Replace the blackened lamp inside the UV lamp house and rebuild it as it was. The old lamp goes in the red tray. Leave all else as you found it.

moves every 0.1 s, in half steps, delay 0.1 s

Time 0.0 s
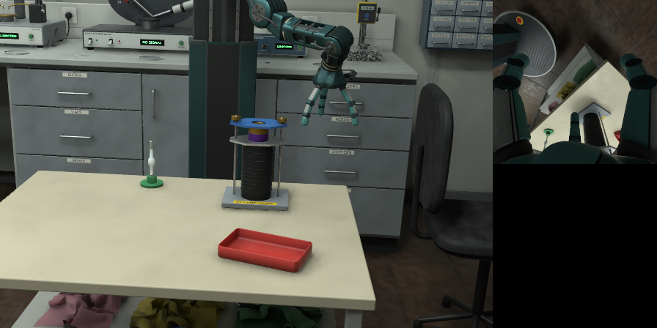C518 R563608712500600500509500400148t500416653i573542653m427542653e518536739

hold
R500494500500512500500t500506500i495497500m505497500
R500486500500530500500t500512500i490494500m510494500
R496480496500546500500t500511500i490494500m510494500
R495474492500556500500t500508500i491495500m509495500
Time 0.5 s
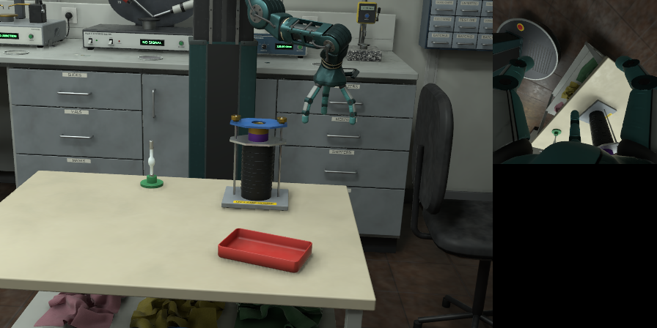C518 R563606712500600500495500400133t500425653i565537653m435537653e517537740

R489470483500560500500t500506500i491495500m509495500
R482466470500560500500t500505500i491495500m509495500
R475464460500560500500t500506500i491495500m509495500
R470460449500560500500t500507500i491495500m509495500
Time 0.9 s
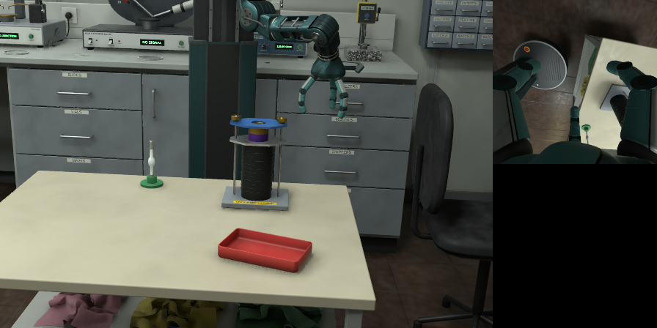C518 R561600708500600500454500411111t500433653i554531653m446531653e511540742

R466458443500560500500t500508500i490494500m510494500
R466456443500560500500t500508500i490494500m510494500
R466458443500560500500t500508500i490494500m510494500
R466458443500560500500t500508500i490494500m510494500
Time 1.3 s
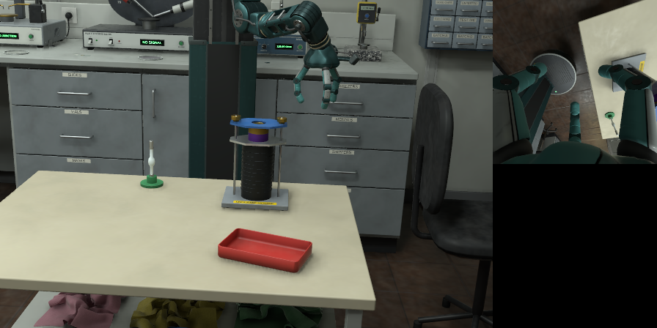C518 R554591696500600501420500440086t500443653i542524653m458524653e506541741

R466456443498560500500t500508500i489494500m511494500
R466456443498560500500t500510500i489494500m511494500
R466458443500560502500t500512500i489493500m511493500
R466458443500560502500t500512500i495497500m505497500
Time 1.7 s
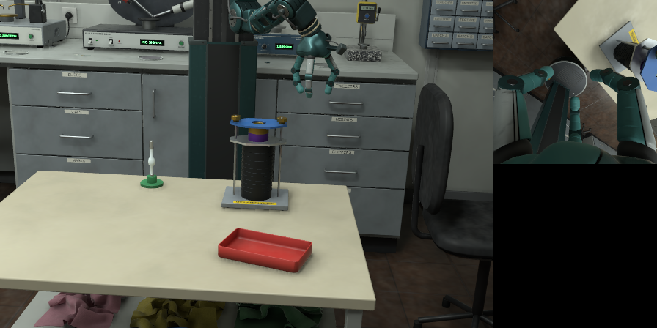C518 R547582684500600500402501479059t500455653i530517653m470517653e502540739

R466458443500560500500t500513499i495497499m505497499
R466458443500560500500t500513499
R466456443498560502500t500511496i483490493m517490493
R466456443498560502500t500501500i499499500m501499500
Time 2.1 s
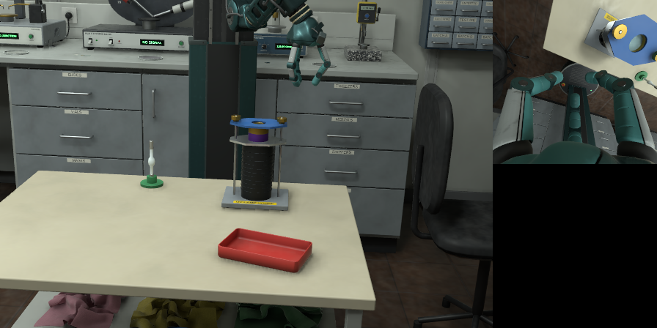C518 R540573672500600501403500523038t500471652i523513652m477513652e501539734

R466458443500560500500t500503499i497498499m503498499
R466456443500560500500t500515495i485492492m515491492
R466458443500560500500t500500501i504502502m496502502
R466458443498560502500t500495503
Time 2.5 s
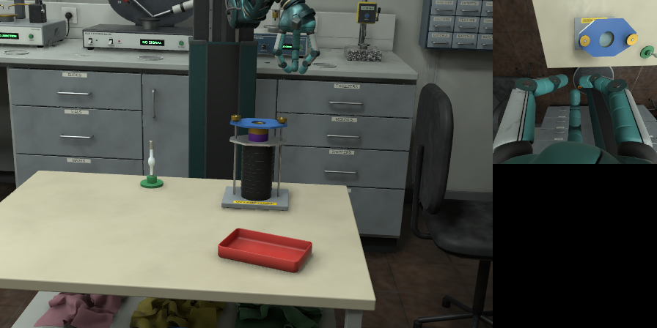C518 R532564660500600501422500563011t500482648i511506647m490506647e501536728

R468460447500556502500t500492504i512507505
R473464456500548500500
R482476470500532500500
R493490487498514502500m499501500
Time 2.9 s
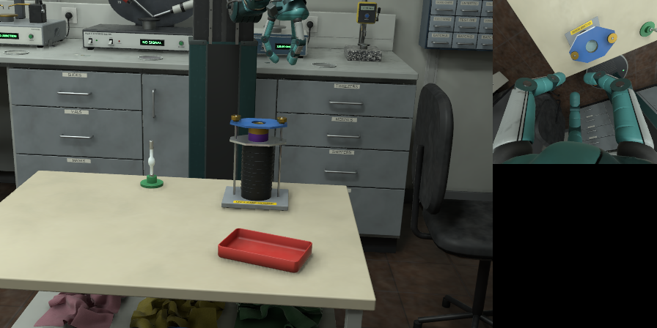C518 R526556649501600501451500587035t500474653i522513652m478513653e502531720

hold
R502500502500500500500
hold
hold
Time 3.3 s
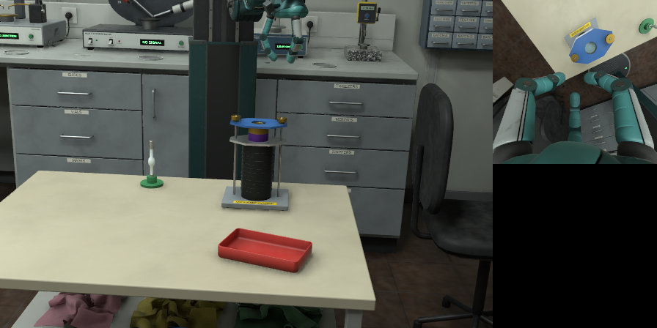C518 R526555649500600500454500589036t500473653i523513652m477513653e502530719

R500506500
R500520500e500520502
R500538500e500538500
R500550500e500548502
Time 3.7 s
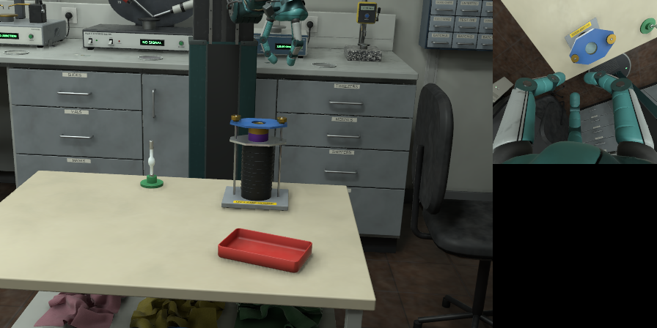C518 R526558649500600500454500589036t500473653i523513652m477513653e502531719

R500552500e500546504
R500548500e500544504
R500538500e500542500
R500524500e502536494
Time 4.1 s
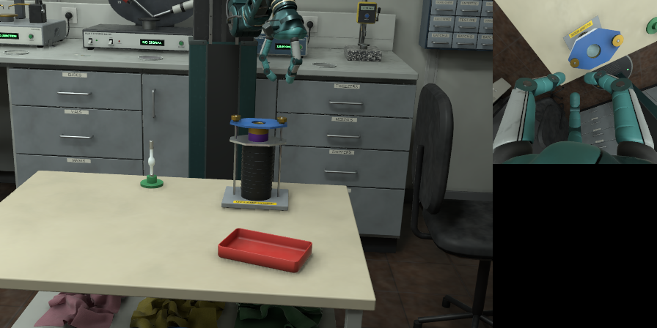C518 R526569649500600500454500589036t500473653i523513652m477513653e502541720

hold
hold
hold
hold
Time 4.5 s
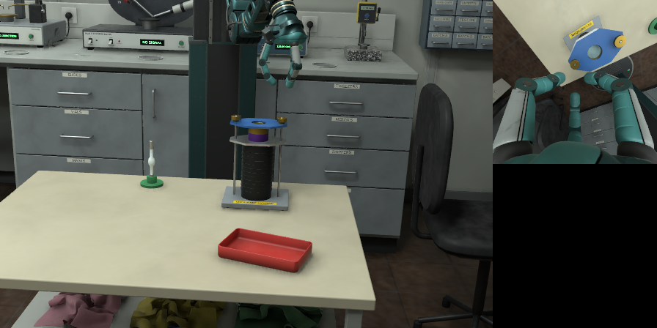C518 R526570649500600500454500589036t500473653i523513652m477513653e502546719

hold
R500532500
R500562500
R500584500
R500586500498500500500
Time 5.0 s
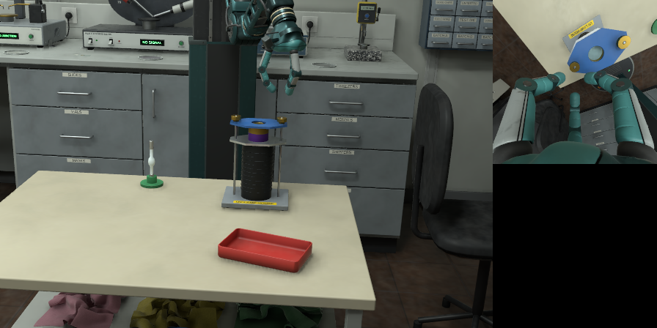C518 R526577649500600501454500589036t500473653i523513652m477513653e501547721

R498576500
R498556500
R500530500
hold
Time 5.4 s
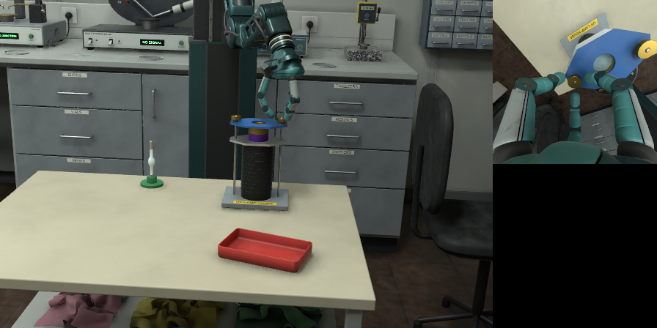C518 R526592648500600500454500589036t500473653i523513652m477513653e500550726

hold
hold
R500500500t500506500i496498500m505497500
R500502498500502500500
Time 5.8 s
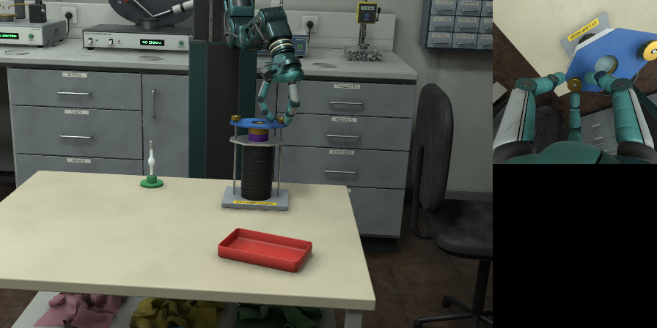C518 R526594649500600500454500589035t500474653i523513652m477513653e500551726

Rt500506500i496498500
Rt500506500i496498500m505497500
R500500500t500506500i496498500m505497500
Rt500501500i496497500m502499500
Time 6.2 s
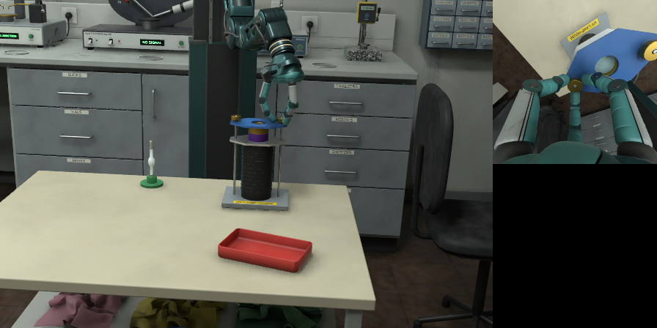C518 R526594648500600500455500589022t500482653i518510653m483510653e500551726

Rt500506497i494496497m507496496
Rt500517491i481489489m520488488
Rt500525485i472484479m530483478
Rt500521489i477487485m525486484
R500498502500494500500t500519490
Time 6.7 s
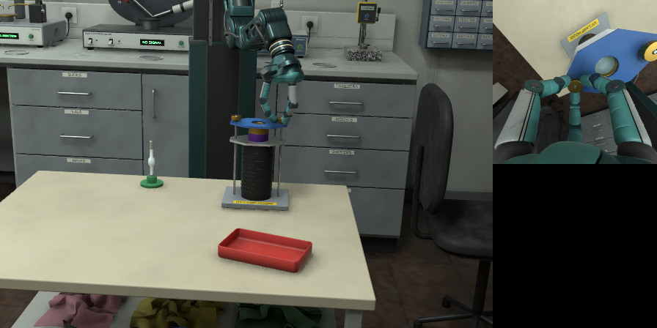C518 R526594648500600500455500589018t500484652i515509651m484509652e500551726

R500498502500460500500t500522488i475486483m528484481
R500498502500424500500t500524486i472484480m530482478
R498498502500406500500t500527484i470483477m533481474
R498498504500400500500t500526484i471483478
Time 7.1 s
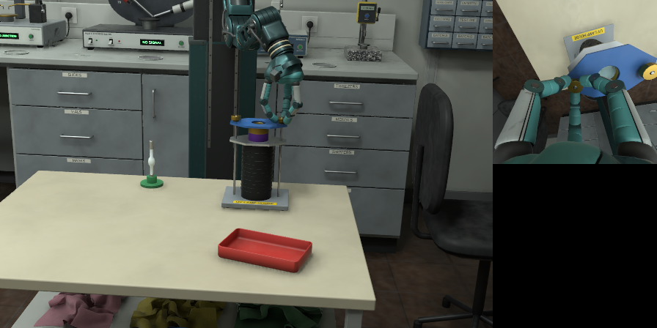C518 R526594648500600500427500568017t500484652i514508651m484509652e499550724

R498498504500398500500m533481475
R498498502502398500500
R498498502502400500500
R496498502500400500500
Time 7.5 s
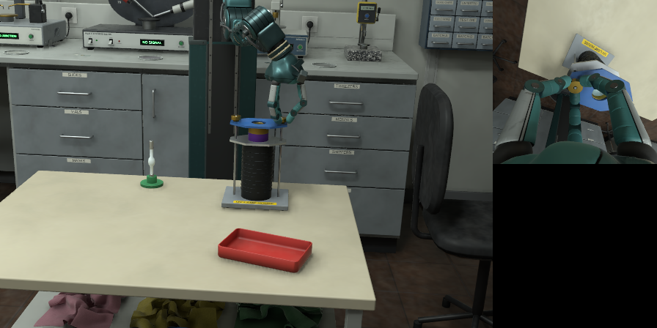C518 R526594648499600500400499503017t500485652i514508651m484509652e497544715

R496498502500400500500
R496498502500406500500
R496498500502440498500
R496498500502476500500
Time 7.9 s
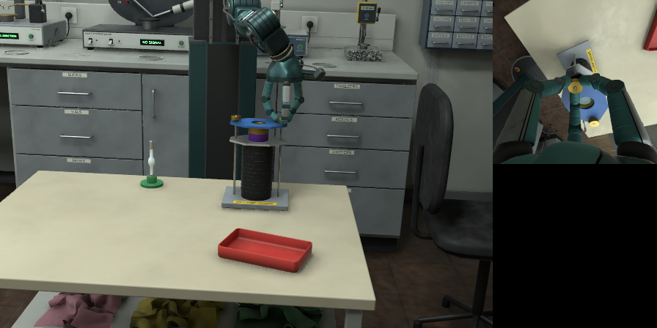C518 R526594648500600499420500440017t500485652i514508651m484509652e500533704

hold
hold
Rt500520489i477488485m526484482
R496496500t500507497i491495496m510494495
Rt500499500i501500500m500500501
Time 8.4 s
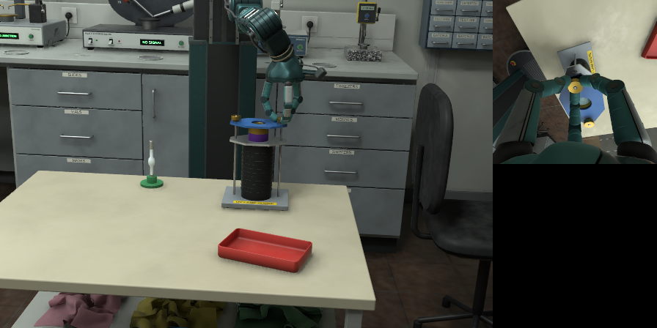C518 R526594648500600500422500437017t500484652i515508651m484509652e500530702

R496496500t500499500m499500500
R496494500t500499499i501501499m499501499
R496492500t500499499i501501499m499501499
R498484500t500496499i504502500m497502500
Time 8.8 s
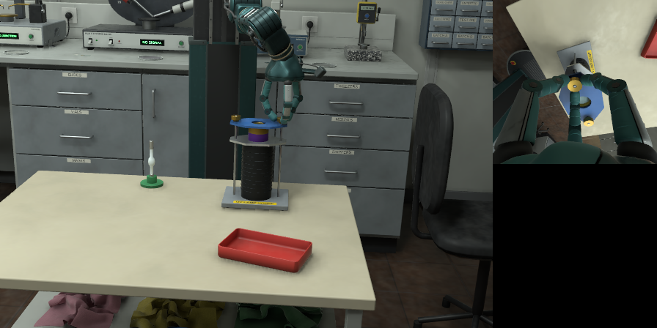C518 R526593648500600500422500437023t500481652i517510652m482510652e500530702

R498478500t500495500i505503501m497502500
R500484500i503502501
R500494500
hold
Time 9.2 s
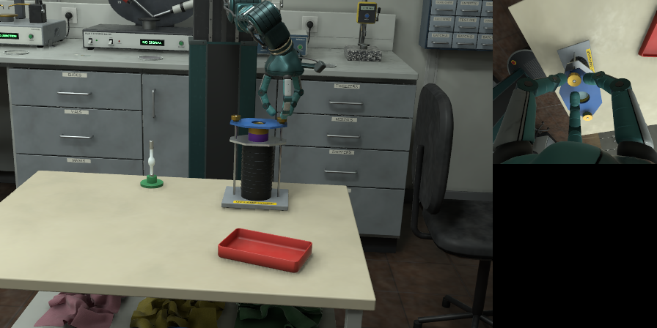C518 R526590648500600500422500437032t500476652i521512652m479512652e500530702

hold
R500500500500540500500t500502500i498499500m502499500
R500500500500582500500t500504500i496498500m504498500
R500500502500600500500t500504500
R500500502498602500500t500504500i496498500m504498500
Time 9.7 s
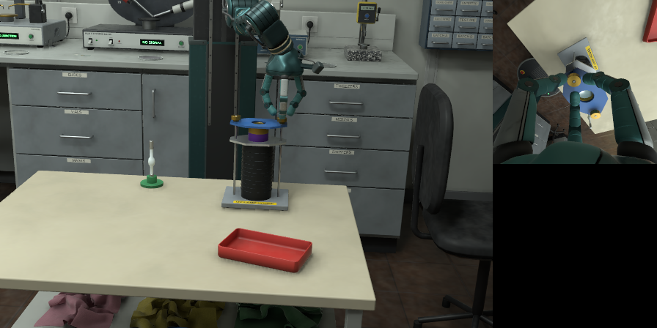C518 R526590648499600500408499461028t500477652i520511652m481511652e499535706

R500500502498602500500t500504500i496498500m504498500
R502500502500602498500t500504500i496498500m504498500
R502500500500602498500t500504498i494497497m506497497
R502500500500594500500t500515493i481489489m519489489
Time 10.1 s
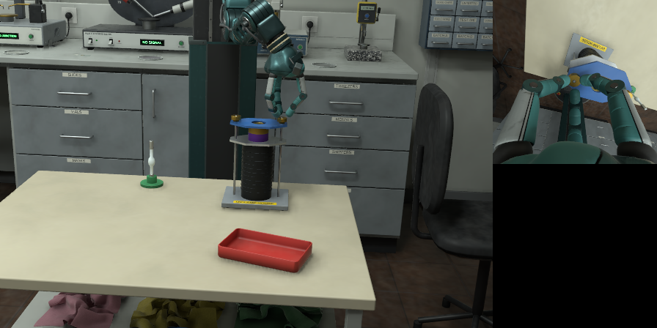C518 R526590648500600500406500533018t500483652i515509652m485509652e497545718

R502500502500560500500t500502500i497498499m503498499
Rt500507497i490494495m510494495
Rt500494503i506504504m493504504
R498500500500500500500t500495503
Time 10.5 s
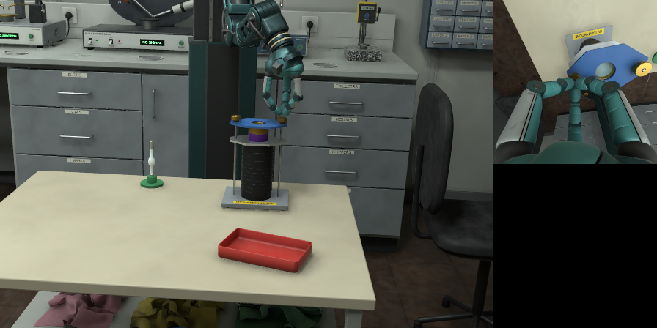C518 R526590648500600500430500571001t500490650i507504649m493504649e499549723

R498502500500506500500
R500510500500534500500
R502518500500550500500
R500516502500496502500
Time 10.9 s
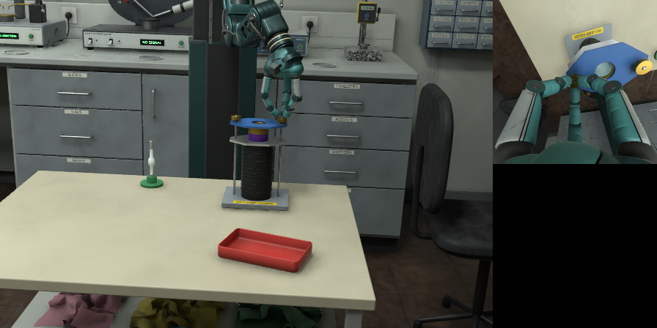C518 R526591648500600500437500578013t500485653i513507652m487508652e499549724

R500514502500424502500
R500514500502384500500
R500514498502374500500i501501501
R500514500502374500500m500500501
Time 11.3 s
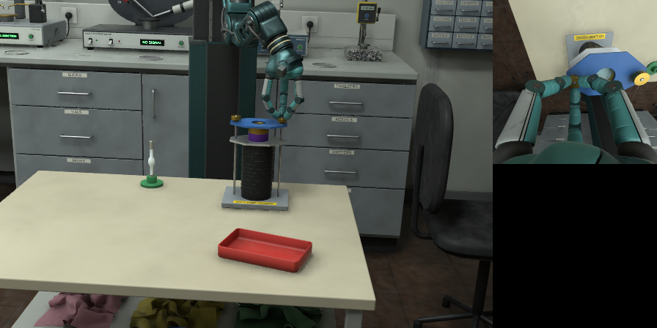C518 R526591648499600499414500552013t500485653i512507651m487508652e498547721

R500514500502374500500i502501502
R500512500502374500500
R500508500504390498500
R500500500504472498500
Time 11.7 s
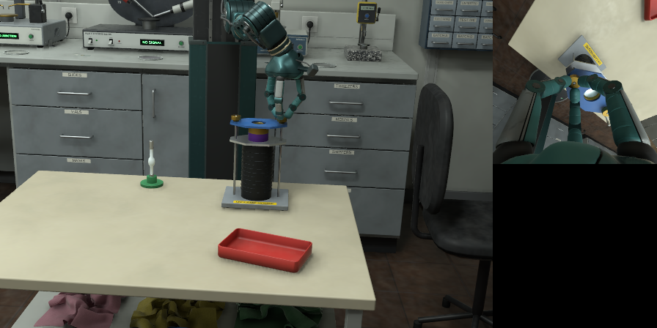C518 R526591648499600498406498466013t500485653i512507652m487508652e499536708

R500492500502562498500
R500490502500612498500i502501501m500500501
R500494504500622498500i501500500
R500498504500624500500i499500500m500500499
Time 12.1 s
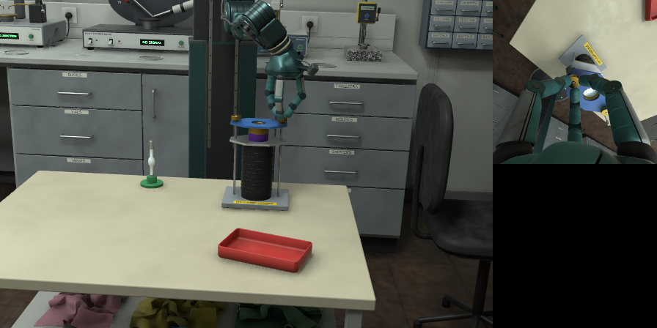C518 R526590648499600500401499487015t500485653i514508653m486508653e498540711

R502500502500622500500i499499499m500500499
R504508500498622500500
R502516500498606500500
R502514500498524500500
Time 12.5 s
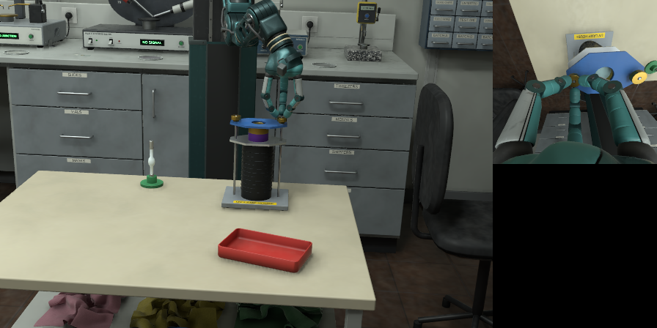C518 R525591648499600501428499569014t500485653i513508653m487508652e499549723

R500512502500434500500
R498512500502386500500
R498512498502376500500
R498512498502374500500
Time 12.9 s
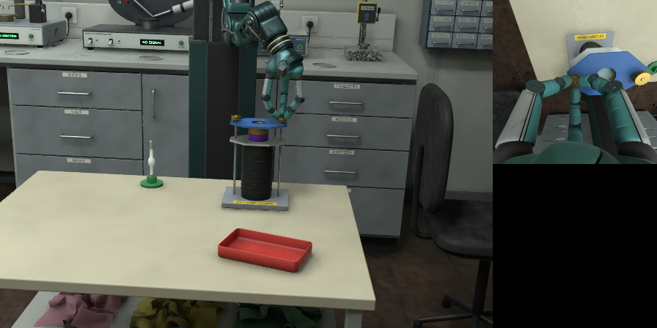C518 R526591649500600499414500552014t500485653i514508652m487507652e498547721

R498512500502372500500m499500502
R498510498502372500500
R500506498502388498500
R500498498502472498500
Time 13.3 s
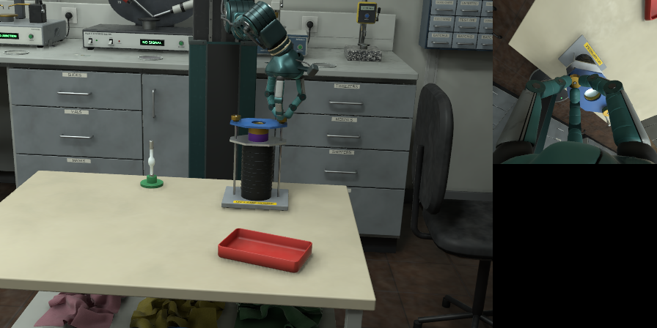C518 R526591649499600499406498466013t500485652i514508652m487507652e499536708

R500492498502562498500
R498492502502612498500
R500494504500622498500
R502498506500624498500m500500499
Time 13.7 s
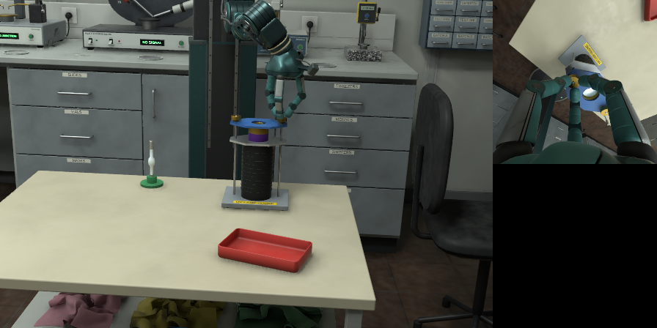C518 R525590648499600500401499487014t500485653i513508652m486508653e498540711

R502500504500622498500
R502508500500622500500
R502516498498606500500
R504516500498524500500
